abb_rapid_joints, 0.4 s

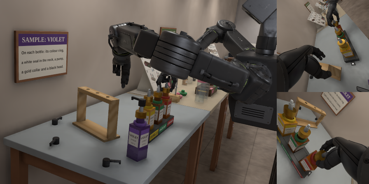R joints 129 43 -122 135 69 -57 81, 426 -92 970, -1 -1 -100, 95 32 -1, 30, tips 12 19 104, 20 61 105, 5 62 105, -9 34 54, -18 33 49. L joints 122 62 -112 106 122 -59 -27, 484 205 1032, 0 0 -100, -43 90 0, 46, tips 13 -10 105, 20 -69 106, 5 -69 106, -8 -34 56, -18 -33 50. Torso joints 646. Base. Camera 14 1080 1249, 41 -88 -24, -89 -44 9
T_ROB_R: MoveAbsJ [128.9,42.9,-122.0,135.4,68.9,-57.0,80.7], vmax, fine, tool0;
T_ROB_R: g_MoveTo 30.2;
T_ROB_R: Set_thumb [12.0,18.7,104.1];
T_ROB_R: Set_index [20.3,60.6,104.9];
T_ROB_R: Set_middle [5.0,62.3,104.6];
T_ROB_R: Set_ring [-8.6,33.6,53.9];
T_ROB_R: Set_little [-17.9,33.1,48.7];
T_ROB_L: MoveAbsJ [122.5,62.4,-111.7,106.5,121.7,-59.3,-26.8], vmax, fine, tool0;
T_ROB_L: g_MoveTo 46.0;
T_ROB_L: Set_thumb [12.6,-10.1,104.7];
T_ROB_L: Set_index [20.3,-68.9,105.7];
T_ROB_L: Set_middle [5.2,-68.5,105.6];
T_ROB_L: Set_ring [-7.9,-34.0,55.7];
T_ROB_L: Set_little [-18.2,-33.1,49.6];
Set_torso [646.0];
Set_base [0.0,0.0,0.0];

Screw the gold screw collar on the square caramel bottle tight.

T_ROB_R: MoveAbsJ [137.5,17.4,-127.6,127.4,88.6,-74.7,134.0], vmax, fine, tool0;
T_ROB_R: g_MoveTo 14.5;
T_ROB_R: Set_thumb [13.6,33.8,100.0];
T_ROB_R: Set_index [19.2,53.6,102.9];
T_ROB_R: Set_middle [5.0,54.5,102.6];
T_ROB_R: Set_ring [-8.5,33.6,50.4];
T_ROB_R: Set_little [-17.5,33.1,45.5];
T_ROB_L: MoveAbsJ [122.5,62.4,-111.7,106.6,121.6,-59.2,-26.7], vmax, fine, tool0;
T_ROB_L: g_MoveTo 46.2;
T_ROB_L: Set_thumb [12.8,-9.4,104.7];
T_ROB_L: Set_middle [5.2,-68.7,105.6];
T_ROB_L: Set_ring [-7.9,-34.0,55.8];
T_ROB_L: Set_little [-18.1,-33.1,49.7];
Set_base [-0.1,-0.1,0.0];
